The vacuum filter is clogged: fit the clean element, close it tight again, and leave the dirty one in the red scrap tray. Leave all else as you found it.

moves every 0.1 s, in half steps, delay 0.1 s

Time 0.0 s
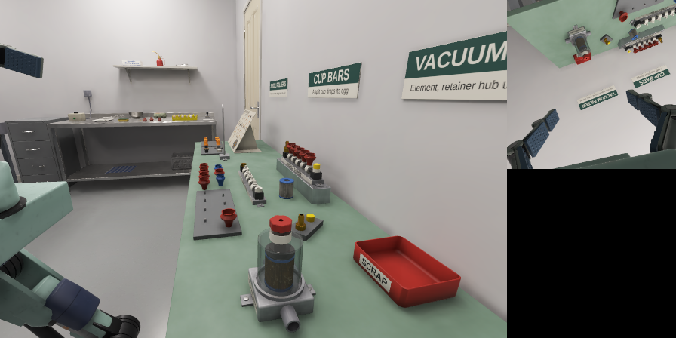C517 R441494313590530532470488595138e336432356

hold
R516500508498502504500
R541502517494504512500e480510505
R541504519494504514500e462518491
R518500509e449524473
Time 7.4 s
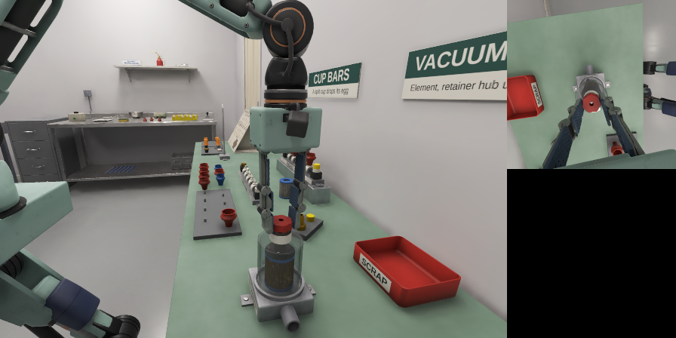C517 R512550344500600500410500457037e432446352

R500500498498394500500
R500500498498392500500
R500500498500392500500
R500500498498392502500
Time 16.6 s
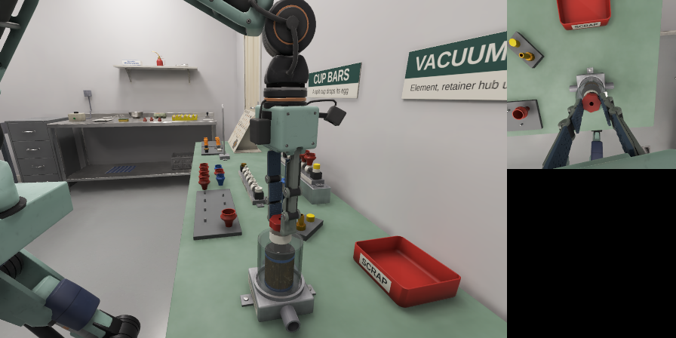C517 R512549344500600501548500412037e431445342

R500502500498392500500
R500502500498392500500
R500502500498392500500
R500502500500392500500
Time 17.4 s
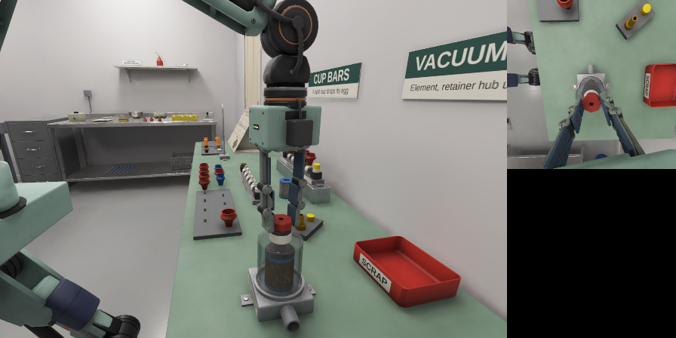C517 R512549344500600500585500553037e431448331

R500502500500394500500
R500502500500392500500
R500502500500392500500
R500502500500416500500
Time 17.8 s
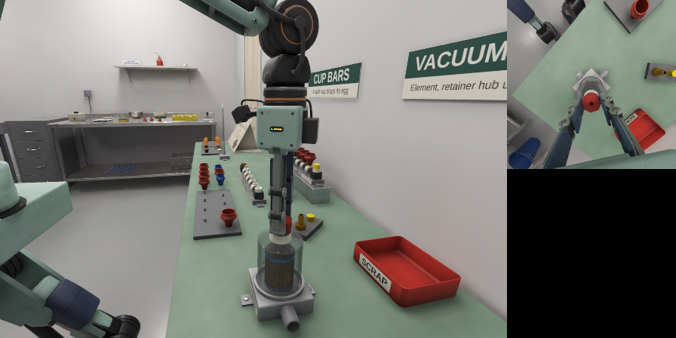C517 R512549344500600501521499598037e431450325

R500502500500460500500
R500502500498488500500
hold
hold
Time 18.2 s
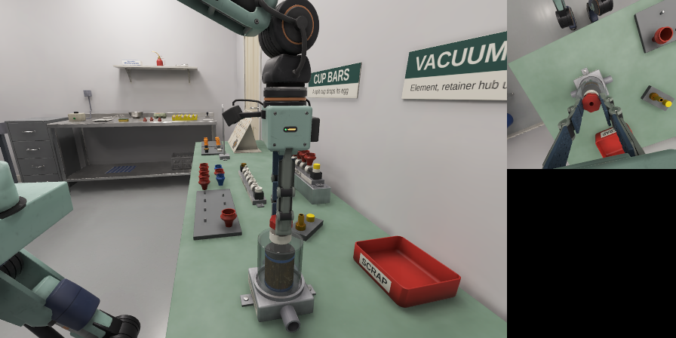C517 R512549344500600501492499600037e431451322

R500502500500502500512
hold
hold
R500500502498500500500
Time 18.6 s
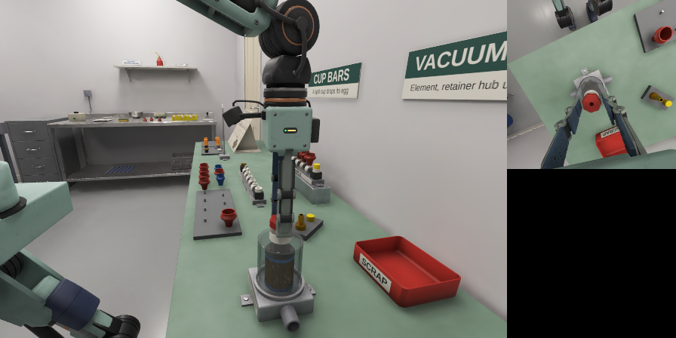C517 R512549344500600501493499600050e431451322

R500500500498524500500
R500500500500568500500
R500498502500596500500
R500498500500604500500
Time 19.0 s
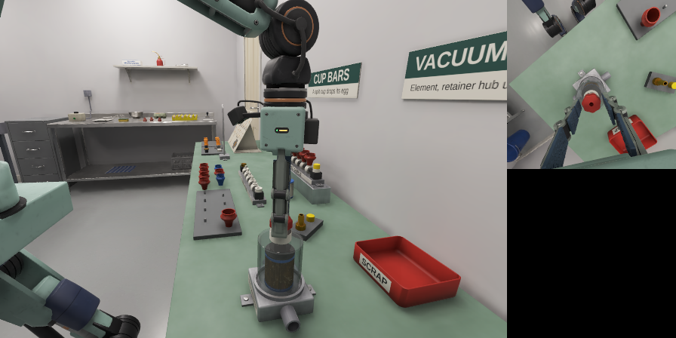C517 R512549344500600500526500597050e431450324

R500500500500608498500
R500500500500608498500
R500500500500608500500
R500500500500608500500
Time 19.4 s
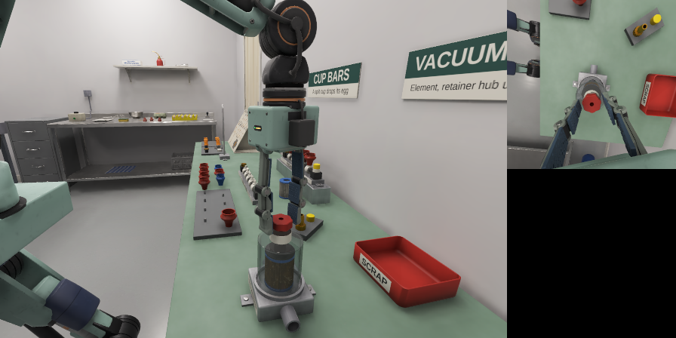C517 R512549344500600500588500548050e431448330

R500500500500606500500
R500500500500606500500
R500500500500608498500
R500498500500608498500
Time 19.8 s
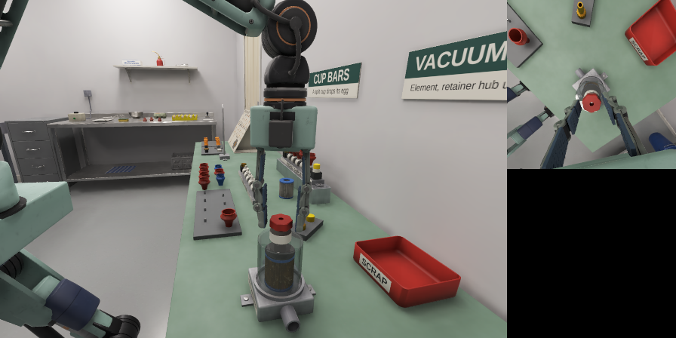C517 R512549344500600500595500470050e431446336

R500498500502608500500
R502500498502608500500
R500502498500608500500
R498500500500610500500
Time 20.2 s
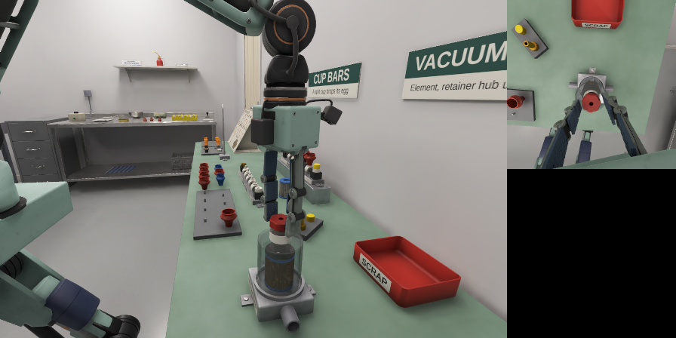C517 R512549344500600500544500410050e431445342

R500500502500608500500
R500500500500608500500
R500500500500606500500
R500500500500608500500e500500516
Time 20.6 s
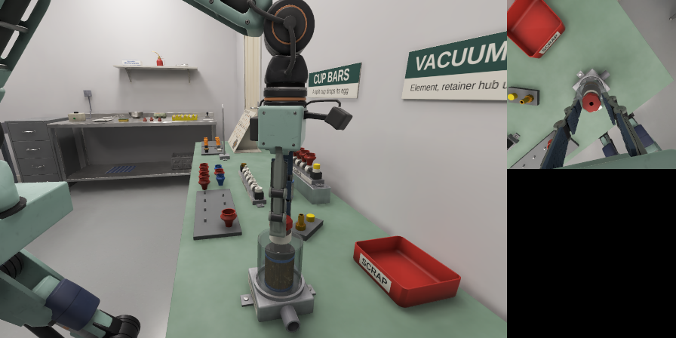C517 R512549344500600500464500407050e431445347

R500500500500606500500
R500500500500608500500
R500500502500608498500
R500500500500608498500
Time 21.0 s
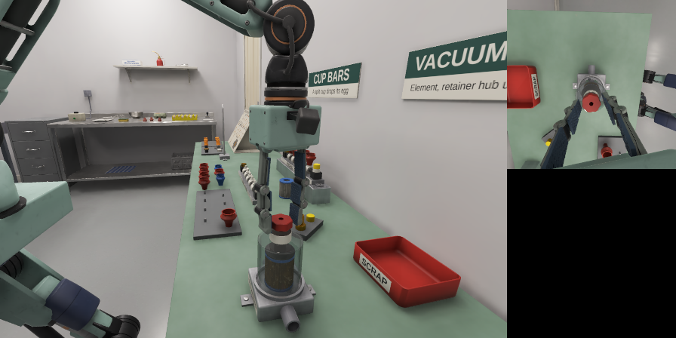C517 R512549344500600500408500461050e431446352

R500500500502608500500
R500500500502608500500
R500500500500608500500
R500500500500608500500
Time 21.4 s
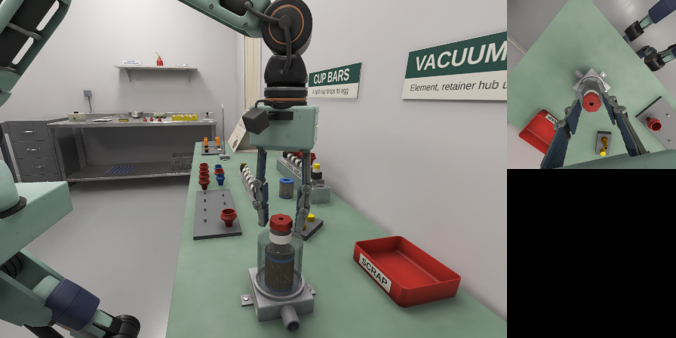C517 R512549344500600501408500540050e432446357

R500500500500608500500
R500500500500608500500
R500500500500608500500
R500500500500608500500
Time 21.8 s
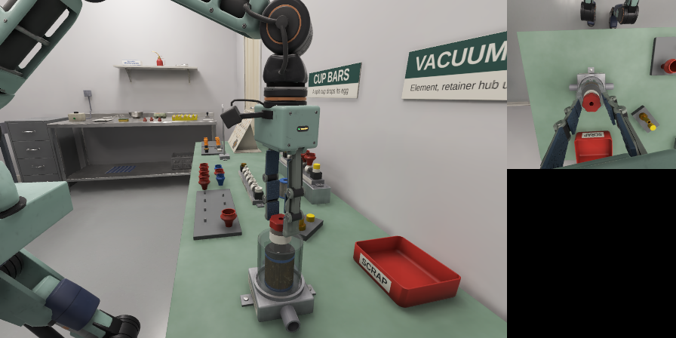C517 R512549344500600501467499594050e432448363

R500500500500582500500
R500500500500540500500
hold
hold
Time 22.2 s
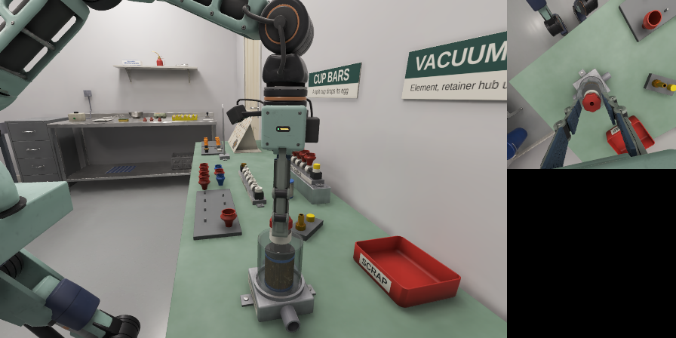C517 R512549343500600501514500599050e433449367

R500500502500498500475
hold
R500500500
hold
hold
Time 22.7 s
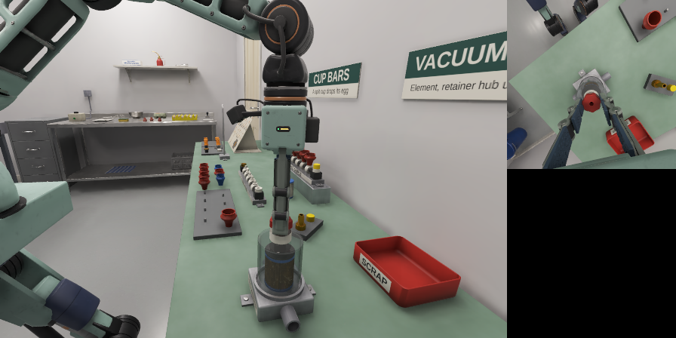C517 R512549344500600501513499599037e433449367

hold
R500500500500476500500
R500500500498434500500
R500500500498402500500
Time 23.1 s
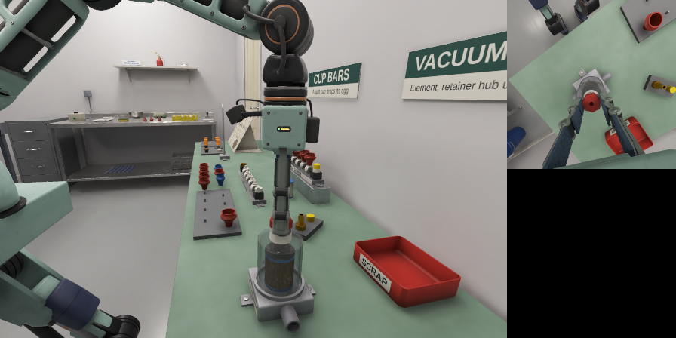C517 R512549344500600501507500600036e433449367

R500500500498394500500
R500500500500394500500
R500500500500394500500
R500500500498392500500
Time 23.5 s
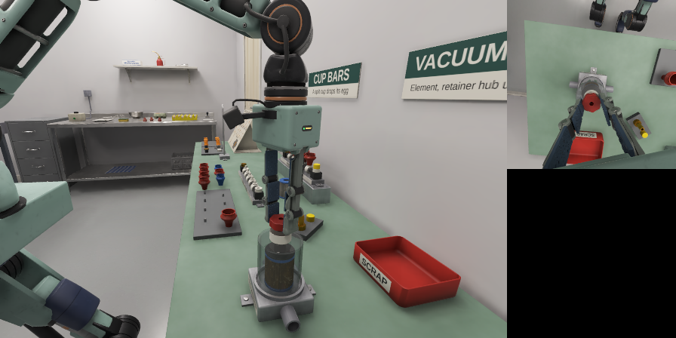C517 R512549344500600500436499577036e432447361

R500500500498390500500
R500500500500394500500
R500500500500394500500
R500500500500392500500
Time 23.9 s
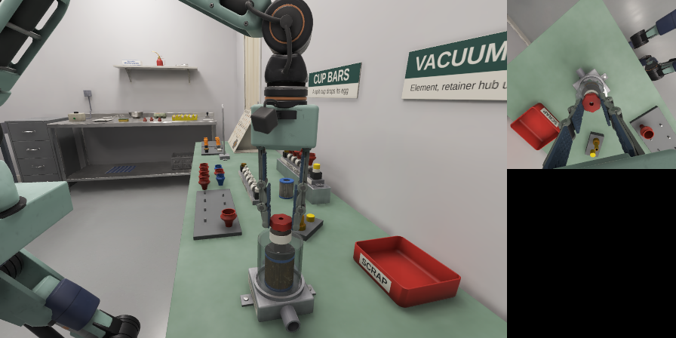C517 R512549344500600500400500506036e432446356

R500500500500392500500
R500502500500392500500
R500502500500394500500
R500502500498392500500
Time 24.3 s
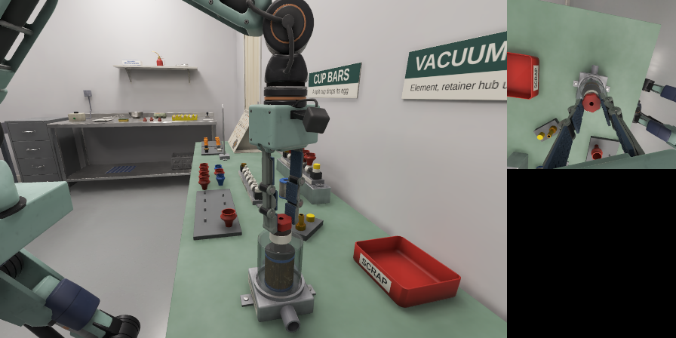C517 R512549344500600500427500432036e431445350

R500502500498392500500
R498502500498392500500
R498502500498392500500
R500502500498390500500
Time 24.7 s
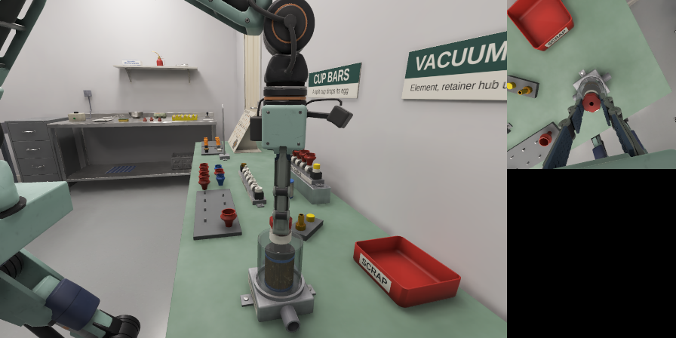C517 R512549344500600500498500400036e431445345

R500502500498392500500
R500502500498392500500
R498502500498392500500
R498502500498394500500
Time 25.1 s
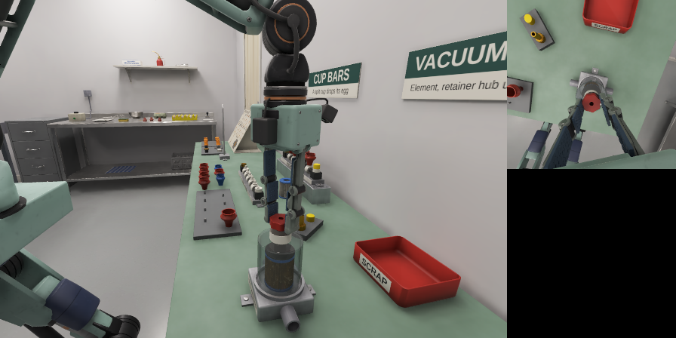C517 R512548344500600501572501431036e431446339

R500502500498392500500
R500502500498392500500
R500502500498394500500
R500502500498392500500
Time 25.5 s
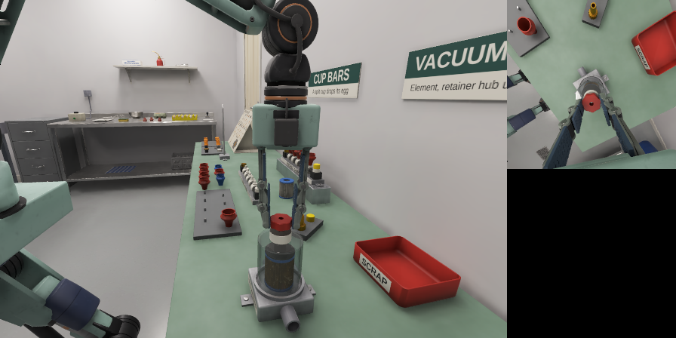C517 R512548344500600500600500504036e431447334

R500502500500390500500e499510466
R500502500500392500500
R500502500500392500500
R500502500500394500500
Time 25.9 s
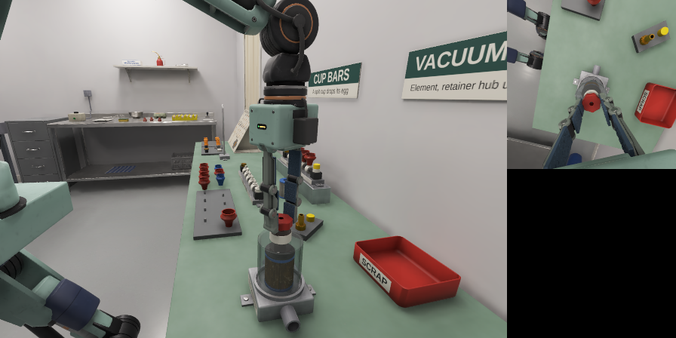C517 R512548344500600500565500576036e431449328

R500502500500392500500
R500502500500416500500
R500502500500460500500
hold
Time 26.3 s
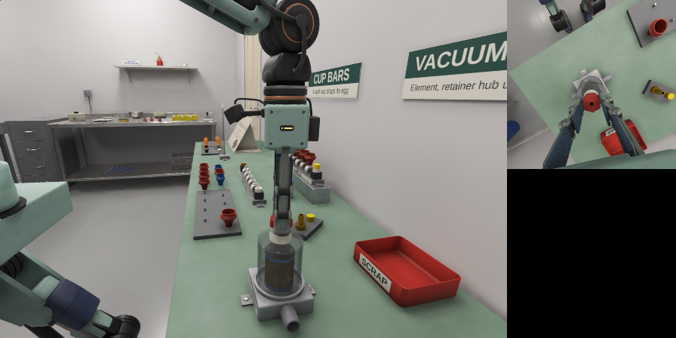C517 R512548344500600501497499600036e431451322

hold
R500502500500500500513
hold
hold
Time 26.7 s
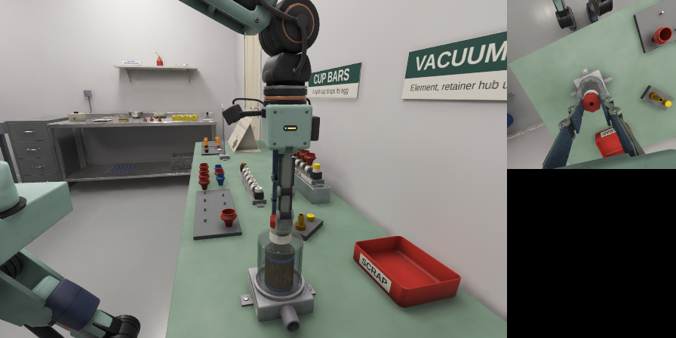C517 R512548344500600501492499600040e431451322

R500500500
R500500500500508500500
R500500500500546500500
R500500500500586500500
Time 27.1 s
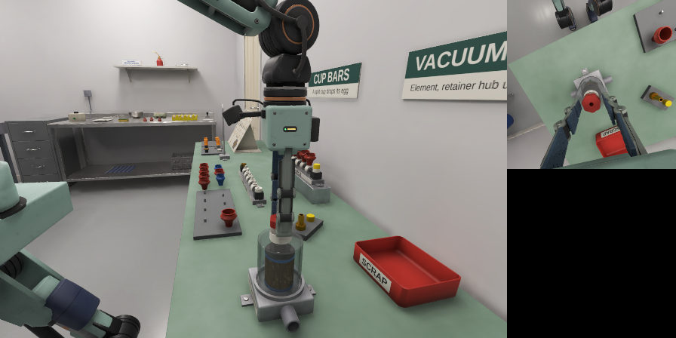C517 R512549344500600501495499600050e431451322

R500498502500604500500
R500500500500608500500
R500500500500608500500
R500500500500608500500
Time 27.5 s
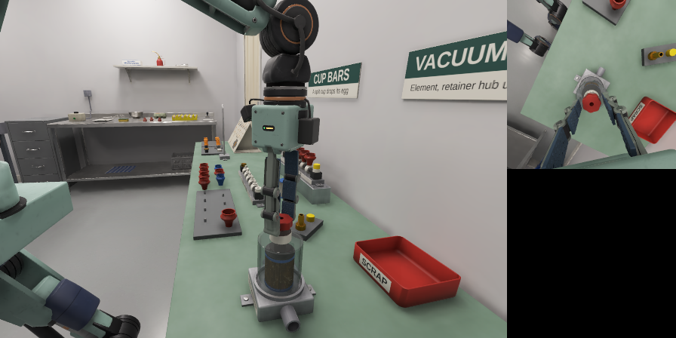C517 R512548344500600500562500579050e431449328

R500500500500606500500
R500498500500606500500
R500500500500608500500
R500500500500608500500
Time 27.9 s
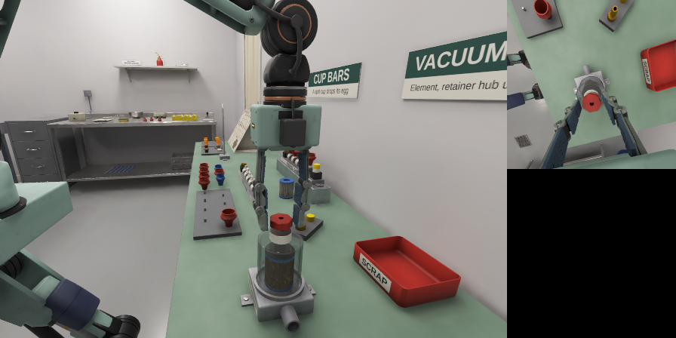C517 R512548344500600500600500510050e431447334

R500500500500608500500
R500498500500608500500
R500500500500606500500
R500500500500606500500
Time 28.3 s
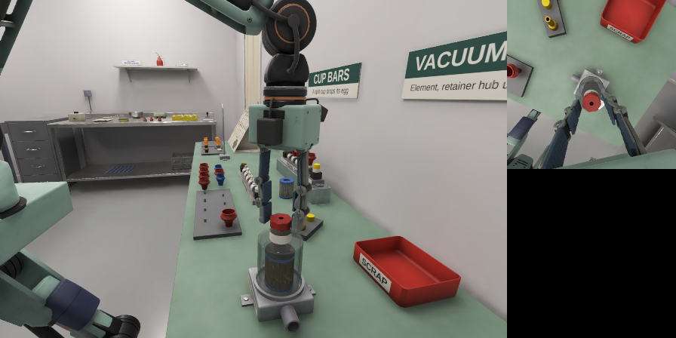C517 R512548344500600500575500434050e431446339

R500500500500608500500
R500500500500608500500
R500500500500608500500
R500500500500608500500
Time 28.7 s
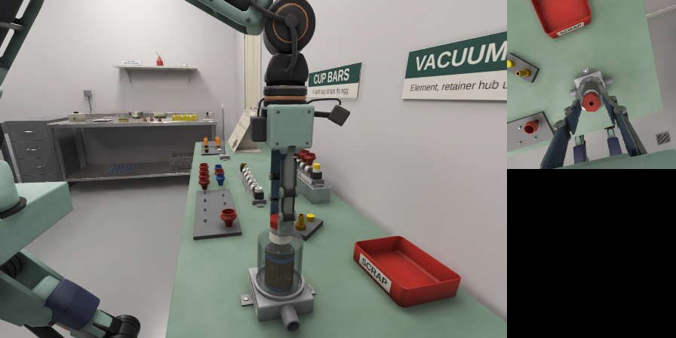C517 R512548344500600500505500400050e431445345

R500500500500606500500
R500500500500608500500
R500500500500608500500
R500500500500606498500
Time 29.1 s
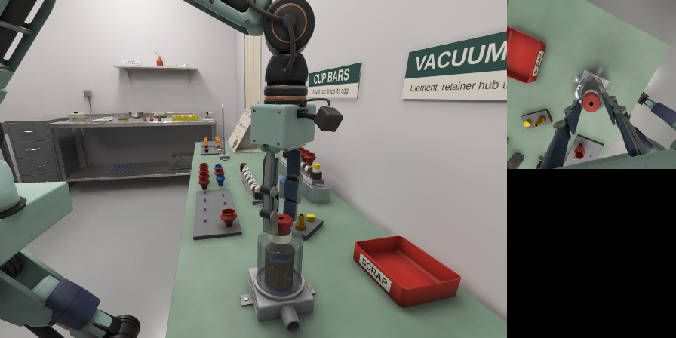C517 R512548344500600500430500428050e431445350

R500500500500608498500
R500500500500608500500
R500502500500608500500
R500500500500608500500
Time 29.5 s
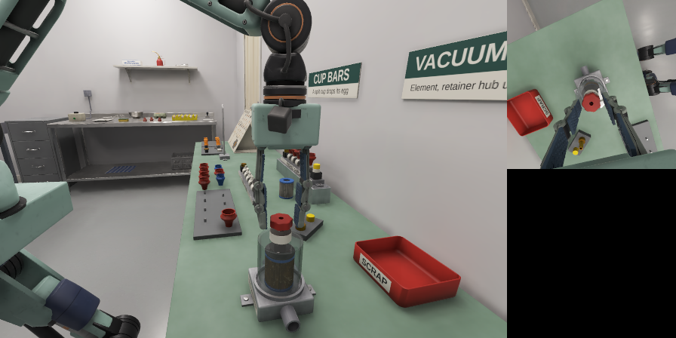C517 R512548344500600500400500501050e431446356

R500498500500608500500
R500500500500606500500
R500502502500606498500e501504518
R500500500500608498500
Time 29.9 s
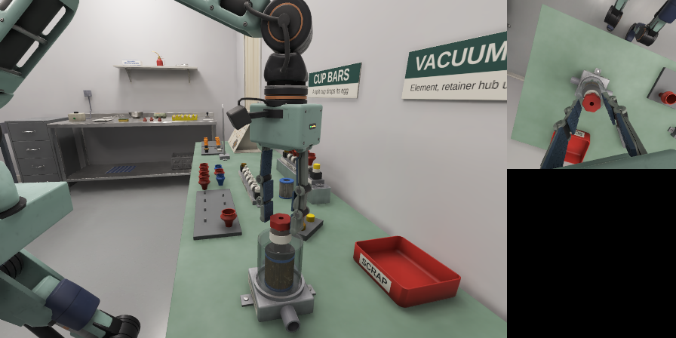C517 R512548344499600500432500573050e432448362

R500498498500610500500
R500500500502598500500
R500502500500562500500
R500500500500522500500
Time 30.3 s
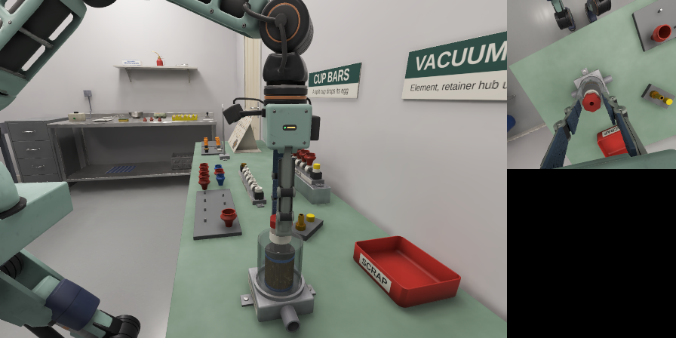C517 R512548344500600500504500600050e432449366

hold
R500500500500500500475
hold
hold
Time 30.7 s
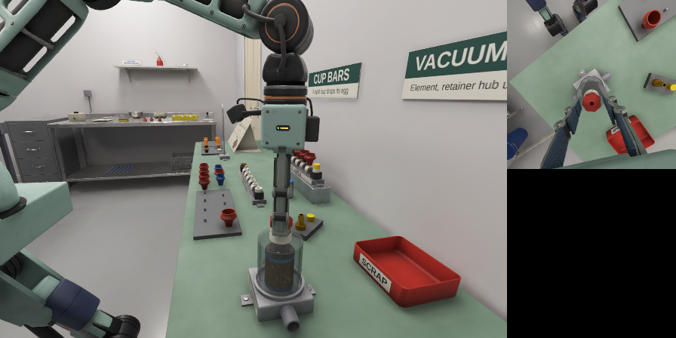C517 R512548343500600500514500599047e433449367

hold
hold
R500500500
R500500500500492500500
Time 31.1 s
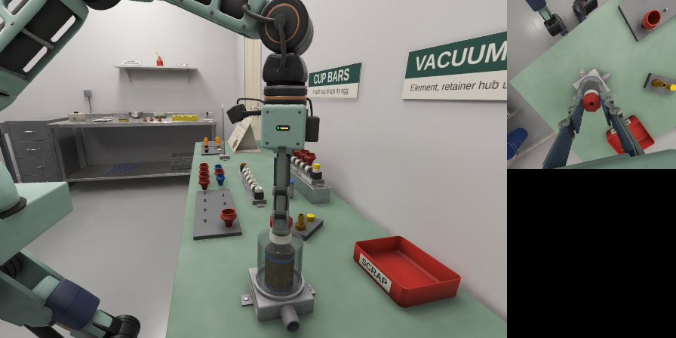C517 R512548344500600500514500599037e433449367

R500500500500454500500
R500500500500414500500
R500500500500396500500
R500500500498392500500
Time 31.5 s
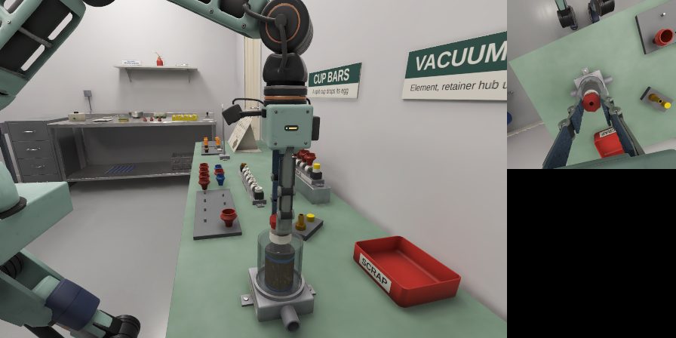C517 R512548344500600500481500598037e432448364

R500500500498392500500
R500500500498392500500
R500500500500394500500
R500500500500392500500
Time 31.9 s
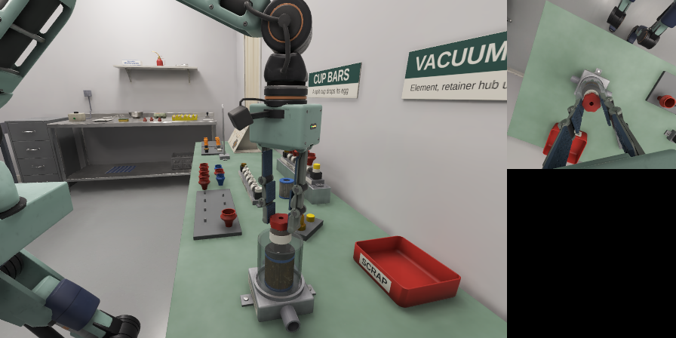C517 R512548344500600500416500554037e432447359

R500500500500392500500
R500500500500392500500
R500500500500392500500
R500500500500392500500
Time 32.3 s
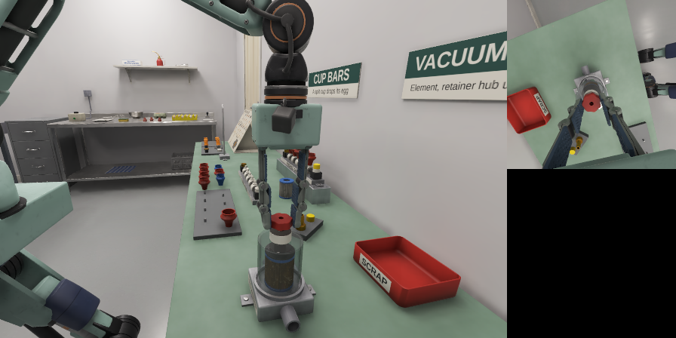C517 R512548344500600500403500476037e431446353

R500500500500394500500
R500500500500392500500
R500500500498392500500
R500500500498392500500
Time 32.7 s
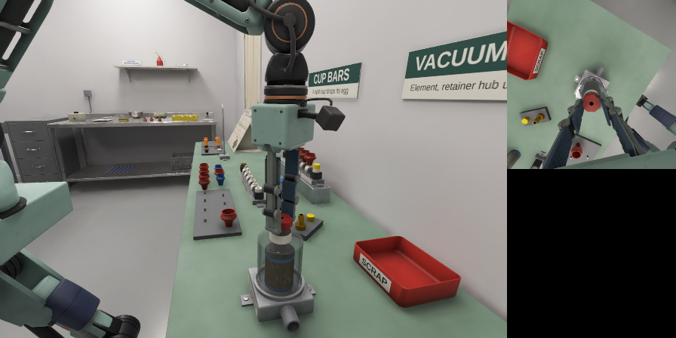C517 R512548344500600500451500413037e431445348

R500500500500392500500
R500500500498392500500
R500500500498392500500
R500500500498392500500
